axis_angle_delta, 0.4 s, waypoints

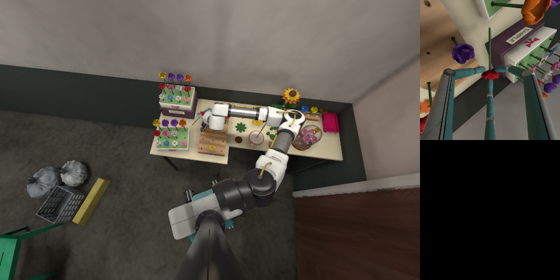R 589 -174 170, 67 8 -74, 74 10 67, 27, tips 0 -19 199, 17 10 199, -18 11 199. Base. Camera 30 -29 1177, 34 -12 -93, -34 -94 0

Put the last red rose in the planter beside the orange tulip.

position: -5.4 8.2 2.5; rotation: -0.74 -0.49 0.46 28.3; gripper: 1.2; thumb: 0.0 0.4 -0.1; index: -0.6 -0.4 -0.2; middle: 0.6 -0.4 -0.2
base: 0.0 0.0 0.0
